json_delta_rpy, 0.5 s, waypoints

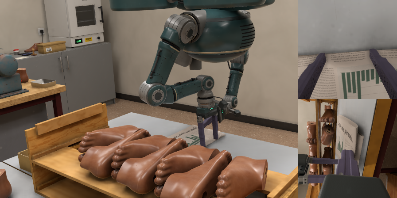R 90 -28 23, 0 98 -20, 0 -20 -98, 0. L -18 90 18, -7 0 -100, 0 100 0, 80. Camera -797 1253 585, 66 -70 -27, -74 -67 -7

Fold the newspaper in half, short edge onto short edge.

{"right": {"position": {"x": 7.7, "y": 0.1, "z": 14.7}, "rotation": {"roll": -0.1, "pitch": 0.0, "yaw": -0.2}}, "left": {"position": {"x": -0.2, "y": 1.3, "z": -3.7}, "rotation": {"roll": 0.1, "pitch": 0.1, "yaw": -0.1}}}
